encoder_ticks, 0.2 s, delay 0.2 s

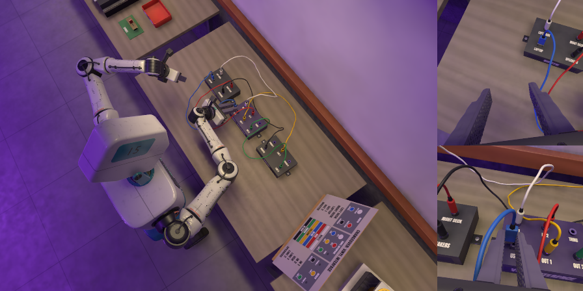R joints 74 -14 -93 70 24 -83 91, 578 148 98, 77 0 -64, -1 -100 0, 17. L joints 111 81 -96 127 78 -92 70, 428 394 220, 38 19 -91, 45 -89 0, 60. Torso joints 404. Base. Camera 216 -383 1459, 13 29 -95, 81 -58 -6
2885,1888,986,2840,2321,1101,3081,17,3306,2974,960,3491,2930,1002,2849,60,404,0,0,2048

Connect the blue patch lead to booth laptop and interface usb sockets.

2894,1919,980,2871,2329,1085,3101,0,3303,2957,961,3484,2932,1004,2854,60,403,0,0,2064
